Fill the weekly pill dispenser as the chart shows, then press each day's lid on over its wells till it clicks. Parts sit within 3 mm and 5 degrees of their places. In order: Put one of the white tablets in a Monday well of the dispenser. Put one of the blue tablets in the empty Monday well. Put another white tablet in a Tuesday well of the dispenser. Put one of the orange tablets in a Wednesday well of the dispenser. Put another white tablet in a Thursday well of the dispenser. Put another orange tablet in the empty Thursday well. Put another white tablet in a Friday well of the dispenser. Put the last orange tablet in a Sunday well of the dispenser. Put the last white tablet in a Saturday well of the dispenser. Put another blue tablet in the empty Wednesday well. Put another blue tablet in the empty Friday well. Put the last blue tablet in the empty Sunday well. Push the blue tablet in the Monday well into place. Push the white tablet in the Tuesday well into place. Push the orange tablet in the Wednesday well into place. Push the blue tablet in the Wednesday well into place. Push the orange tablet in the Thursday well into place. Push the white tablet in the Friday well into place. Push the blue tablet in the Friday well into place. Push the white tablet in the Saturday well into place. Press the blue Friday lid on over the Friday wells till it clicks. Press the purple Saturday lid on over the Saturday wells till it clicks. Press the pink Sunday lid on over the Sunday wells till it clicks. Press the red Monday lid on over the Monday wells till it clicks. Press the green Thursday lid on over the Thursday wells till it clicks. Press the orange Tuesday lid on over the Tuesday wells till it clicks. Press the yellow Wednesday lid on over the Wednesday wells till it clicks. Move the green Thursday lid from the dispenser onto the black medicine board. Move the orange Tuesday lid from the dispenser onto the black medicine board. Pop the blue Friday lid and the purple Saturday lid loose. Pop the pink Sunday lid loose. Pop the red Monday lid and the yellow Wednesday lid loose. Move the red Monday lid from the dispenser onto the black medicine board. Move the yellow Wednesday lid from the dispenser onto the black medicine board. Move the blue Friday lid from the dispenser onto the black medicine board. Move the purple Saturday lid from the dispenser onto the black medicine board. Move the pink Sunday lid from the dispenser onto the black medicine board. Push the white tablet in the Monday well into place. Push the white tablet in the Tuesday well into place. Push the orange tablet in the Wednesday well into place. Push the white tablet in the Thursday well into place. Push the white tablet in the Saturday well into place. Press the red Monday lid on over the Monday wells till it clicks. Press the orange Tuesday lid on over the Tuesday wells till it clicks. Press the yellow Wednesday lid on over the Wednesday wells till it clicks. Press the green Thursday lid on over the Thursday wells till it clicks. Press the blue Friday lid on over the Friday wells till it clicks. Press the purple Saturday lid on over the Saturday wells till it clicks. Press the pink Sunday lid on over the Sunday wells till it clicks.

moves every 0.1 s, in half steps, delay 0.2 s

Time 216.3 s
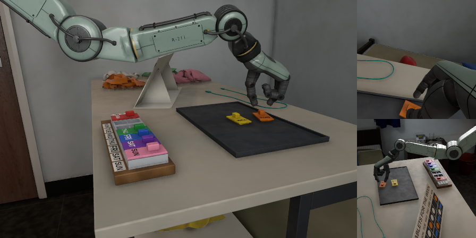C517 R560546436499595532600500502014t520533648i521579650m508552589r486548579e444498413

R500514500
hold
hold
hold
Rt500502500i500497500
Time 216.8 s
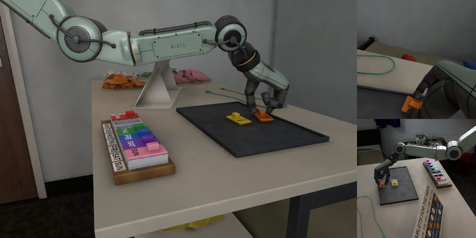C517 R560550436500595532600500502014t520533648i521579650m508552589r486548579e444498413

Rt500504500i500495500
hold
Rt500503500i500495500
Rt500503500i501495500
Rt500503500i501495500
Rt500503500i501495500
